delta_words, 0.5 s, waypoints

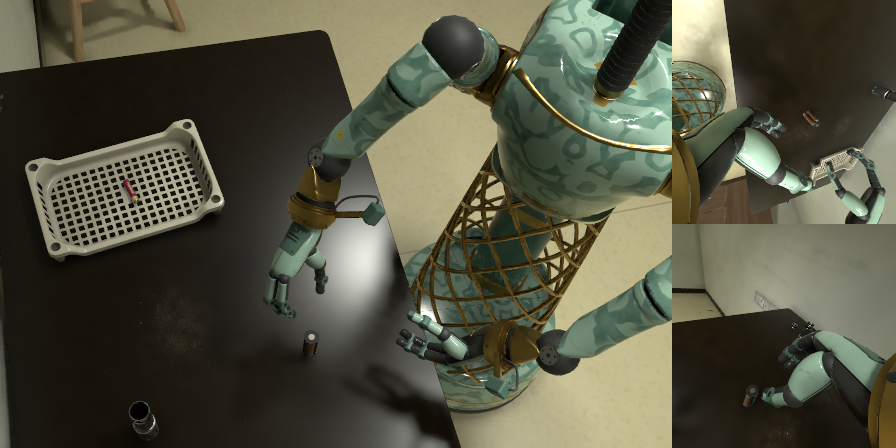R 45 1030 450, 25 91 -33, -76 -2 -65, 41, tips 12 12 104, 18 66 105, 3 66 105. L 189 1031 411, -91 0 42, 0 -100 0, 70, tips 13 2 104, 18 -81 105, 3 -81 105. Camera 1172, 8 87 48, 100 -9 0

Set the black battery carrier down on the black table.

done
